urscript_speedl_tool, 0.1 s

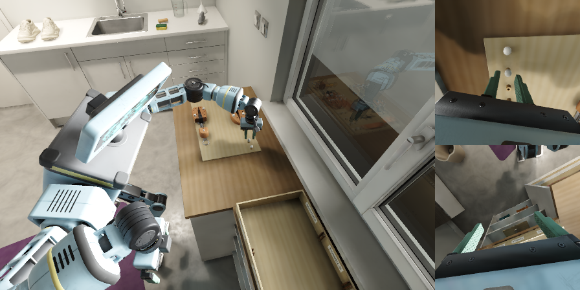R -174 650 180, 0 100 0, 4 0 100, 110. L 158 887 855, 0 100 0, -100 0 6, 31. Base. Camera 945, -2 74 67, 100 2 0

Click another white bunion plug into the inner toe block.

speedl(in_tool([0.000, 0.000, 0.000, 0.00, 0.00, 0.00]), a=5) # right
rq_move(0) # right
speedl(in_tool([0.001, 0.001, 0.049, 0.00, 0.00, 0.00]), a=5) # left
rq_move(183) # left
set_base([0.000, 0.000, 0.00])
